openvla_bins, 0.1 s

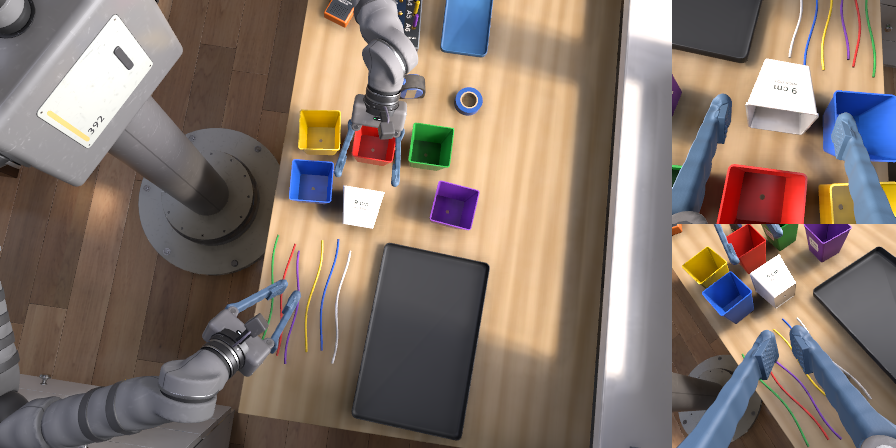R -88 123 949, 48 -44 76, 77 63 -12, 13. L 64 -105 1115, -12 76 64, -99 -17 1, 102. Camera 1211, 0 -16 -99

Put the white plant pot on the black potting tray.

128 130 143 122 123 115 28 128 128 128 128 128 128 210
